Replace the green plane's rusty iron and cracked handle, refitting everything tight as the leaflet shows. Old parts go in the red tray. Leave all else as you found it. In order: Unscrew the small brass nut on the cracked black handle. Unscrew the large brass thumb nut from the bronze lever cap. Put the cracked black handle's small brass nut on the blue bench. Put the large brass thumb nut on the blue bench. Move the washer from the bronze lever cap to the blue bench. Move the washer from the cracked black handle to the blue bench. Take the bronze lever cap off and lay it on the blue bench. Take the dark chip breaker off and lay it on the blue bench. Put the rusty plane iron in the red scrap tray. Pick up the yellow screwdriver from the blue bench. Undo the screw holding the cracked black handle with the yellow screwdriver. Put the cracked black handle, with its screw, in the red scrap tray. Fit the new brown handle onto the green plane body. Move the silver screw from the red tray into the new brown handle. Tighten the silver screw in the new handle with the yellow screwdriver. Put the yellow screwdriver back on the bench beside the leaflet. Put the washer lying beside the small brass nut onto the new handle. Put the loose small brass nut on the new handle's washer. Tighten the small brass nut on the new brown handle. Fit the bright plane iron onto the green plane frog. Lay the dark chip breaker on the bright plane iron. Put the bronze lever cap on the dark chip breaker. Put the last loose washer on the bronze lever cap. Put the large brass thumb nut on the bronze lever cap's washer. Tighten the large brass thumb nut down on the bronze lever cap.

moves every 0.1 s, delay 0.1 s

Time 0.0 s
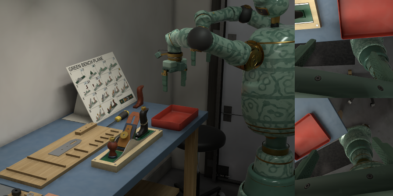C517 R569625789500600499571500571110e630567829 L531637718500600499570500571110e549569649

hold
B500501500
B501505502
B501510504
R499500499 L499500499 B501516506
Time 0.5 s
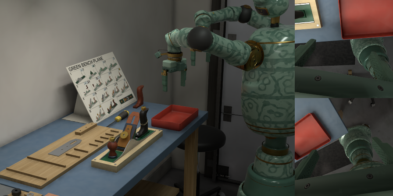C517 R568625788500600499570501571110e629567829 L530637717500600499570500571110e548569649

B502521507
B503526509
B503530511
B503535512
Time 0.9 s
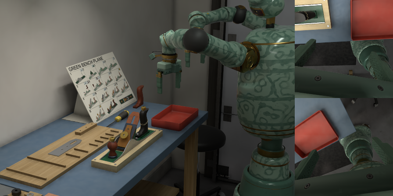C517 R559625780500600499569501573110e620567823 L523637708500600499568500573110e544569641

B504540513
B505546511
R515495485 B505549514
L521491473 B504551518
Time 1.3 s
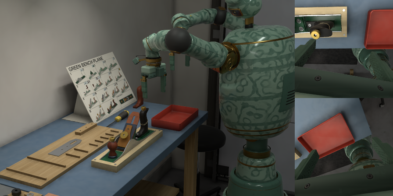C517 R539627771501600498566501575110e606565812 L507640699505600496566500575110e539568624

L516484472504499506500e487500510 B504553519
R519500486 L503477476506497509500e488500509 B504555519
L489479484506495508500e487506506 B504557518
R495510501 L482488490 B506557520
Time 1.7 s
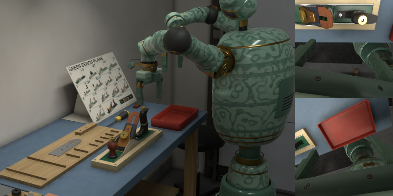C517 R528623744498600500562501578110e587563795 L501637670501600497563501577110e532564604

L489492489 B507557521
B506558522
R507498494500500500500 B504557522
L498491489503498505500 B504556521
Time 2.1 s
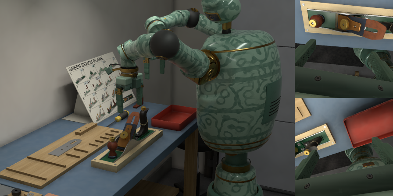C517 R507624721500600500557500582110e564564775 L483636645501600498557501582110e523563580

B505555520
B505553519
B505552518
B504549518
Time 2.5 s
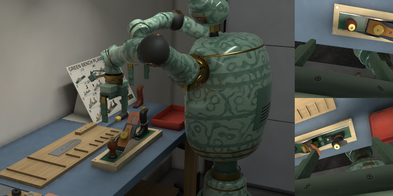C517 R490625698501600499552500585110e544564754 L470637621501600498552501585110e515563558

B504546517
B504543515
R503501499 B504538513
B503534512
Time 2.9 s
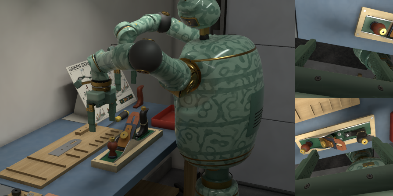C517 R478625678501600499548500588110e528564736 L461637600501600498548501588110e509563538

B503530510
L501491491 B503525508
B502519507
B501514505
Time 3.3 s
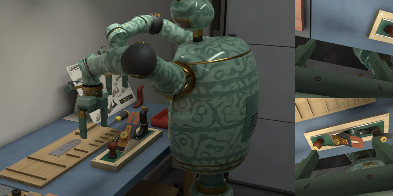C517 R470625666501600500546500589110e519564725 L456637587501600499546501589110e505563526

B501509503
hold
hold
hold
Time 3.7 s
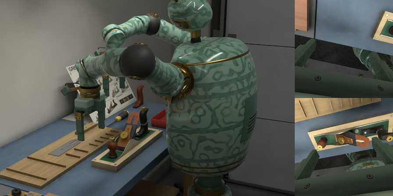C517 R468625662501600500545500589110e516564720 L454637583501600499545501589110e504563522

hold
hold
hold
hold
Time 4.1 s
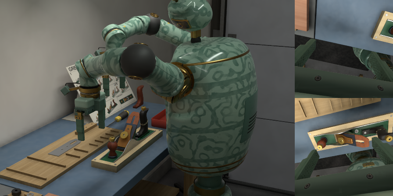C517 R468625663500600499545500589110e516564721 L455637583501600498545501589110e504563522

hold
L499489492502499505500e476495512
R504501497499501500500
R505501495497502499500
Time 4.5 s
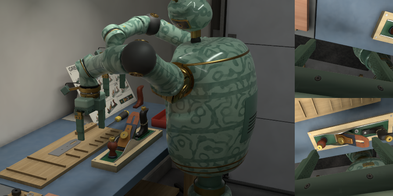C517 R468625663500600499545500589110e516564721 L455637583501600498545501589110e505561523

R506500491495504498500e494511498
R507500487493507498500e496509500
R509499484491509497500e497509502
R510498482489510496500e495511501
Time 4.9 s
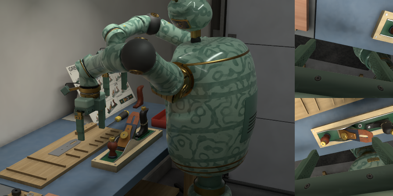C517 R470624659502600491552506585110e516563722 L455637584501600498545501589110e505560523

R510495479487512495500e496511503
R511493476484516493500e496511504
R512490473482519491500e497511506
R512486471481521490500e498510507
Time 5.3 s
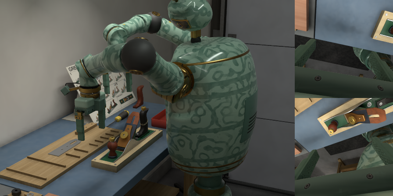C517 R473622651506595471568517571110e517562724 L455637584501600498545501589110e505560523

R511481469479524487500e498512509
R509476469477527484500e497513509
R506471469476529481500e498514511
R503465471475531478500e497515511
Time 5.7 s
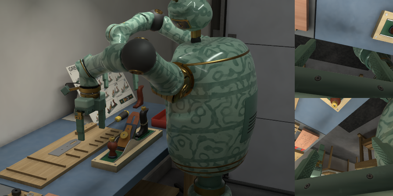C517 R476613639508580441591518537110e520560727 L455637584501600498545501589110e505560523

R499461473474533474500e497516512
R492457478473536470500e497517513
R486455484472537466500e497519514
R480454492471537462500e497520515
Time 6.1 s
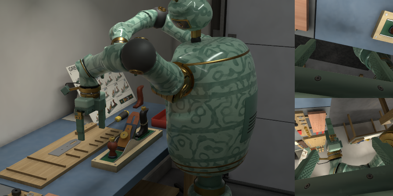C517 R473597630498552414598484488110e524558732 L455637584501600498545501589110e505560523

R474456500470538459500e496522515
R468461509470538456500e497521515
R464469518469538454500e498521516
R462478528468539452500e498520515
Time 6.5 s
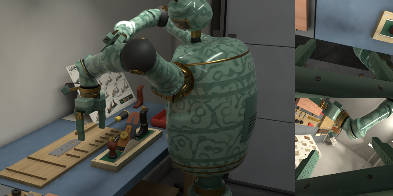C517 R460581633469522408554424464110e528558737 L455637584501600498545501589110e505560523

R464489536467539451500
R467501542467539451500
R472514547468539452500e500513510
R480525550469539452500e500512509
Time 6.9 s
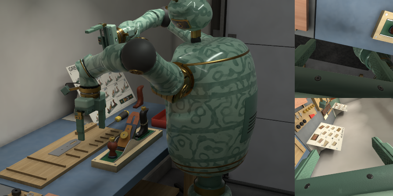C517 R445579650433516427477403499110e533558744 L455637584501600498545501589110e505560523

R491535551470539453500
R502542550472539454500e503504506
R512547549473540455500e502504505
R522548545476539458500e502504505
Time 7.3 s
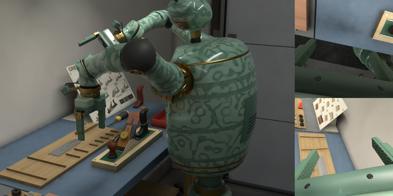C517 R442592673419540458442445560110e538561750 L455637584501600498545501589110e505560523

R531547541480538461500e500507505
R539545537483536463500e498512506
R545541532486535465500e496515507
R549536528489533467500e495516507
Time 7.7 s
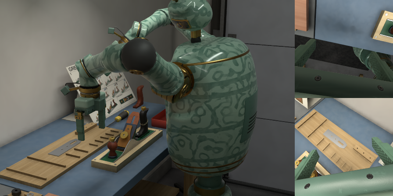C517 R455611690433572482468493594110e544558753 L455637584501600498545501589110e505560523

R551530523492530469500e494515506
R551524519494527472500e493516505
R549519515496524475500e491518505
R546515512498521477500e490518505
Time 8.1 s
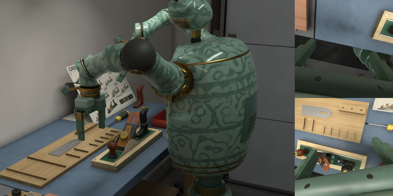C517 R475622700462592495510510599110e548558756 L455637584501600498545501589110e505560523

R543510509499518480500e489516503
R538507507500515482500e490514503
R533504505501513485500e488515502
R528502504501510488500e488515502
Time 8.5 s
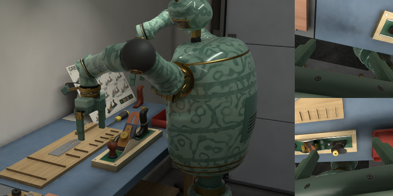C517 R491627705487599500536505593110e551559758 L455637584501600498545501589110e505560523

R522501502501508490500e487514501
R516500500500505493500e486514500
R511500499500503496500e485515500
R506499498500502498500
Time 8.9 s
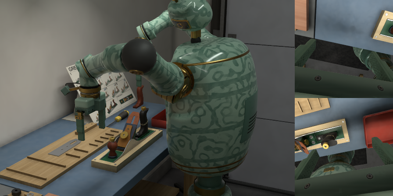C517 R499627707500600501546499589110e553560759 L455637584501600498545501589110e505560523

hold
hold
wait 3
R502499495
hold
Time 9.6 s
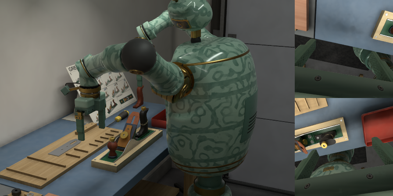C517 R500627707501600501547498588110e553560759 L455637584501600498545501589110e505560523

hold
R502499497
hold
hold
L498489491503498506500
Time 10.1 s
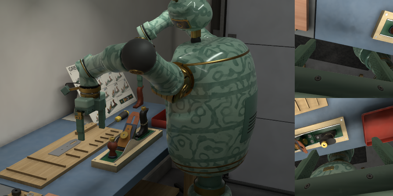C517 R500627707501600501547498588110e553559759 L455637584501600498545501589110e505560523

L499490491503496505500
L500491491504494504500e474514502
L501493492505492503500e473521499
L501495492507489502500e474526497
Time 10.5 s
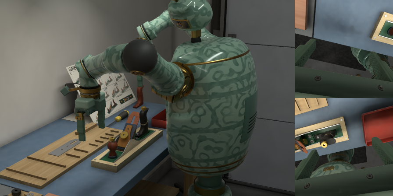C517 R500627707501600501547498588110e553559759 L455637584501600501541499591110e505560523

L503499493508487500500e472532496
L505502496508487498500e468539495
L507505500508487497500e464545495
L506503502508486497500e462548496
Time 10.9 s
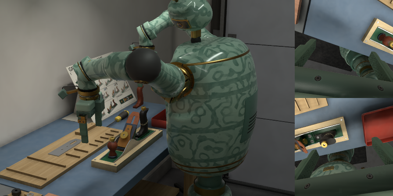C517 R500627707501600501547498588110e553559759 L455637585503599512524488596110e508566520

L504500505509485496500e459553497
L505502509508487494500e451558501
L503500515508488494500e448557505
R501499497 L503499521509489493500e444558510
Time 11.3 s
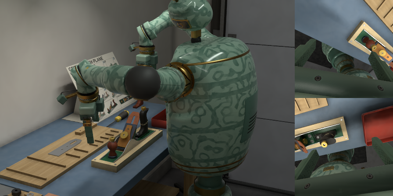C517 R500627706501600501547498588110e553559759 L455638593507596527503472596110e507576516

L504496526509490492500e439557515
L504493528507492492500
L504492531506494492500
L504491532504495493500e435536533
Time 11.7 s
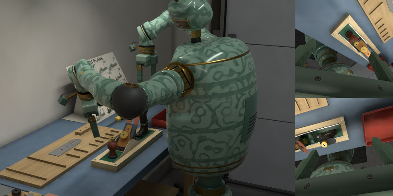C517 R500627706501600501547498588110e553559759 L456635605513591539486463592110e498588517

L505489530502495494500e438528536
L505487527500496496500e441517539
L505487523498496497500e446507540
L505487521496496497500e450498540
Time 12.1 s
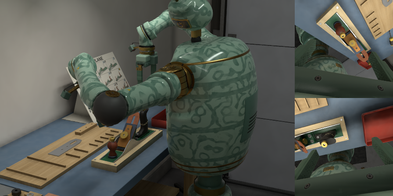C517 R500627706501600501547498588110e552559759 L458631618518589541477464590110e484595524

L505487517496496498500e456492539
L504487514496496499500e461488538
L504488510496496500500e467485534
L504490508496497500500e470486532
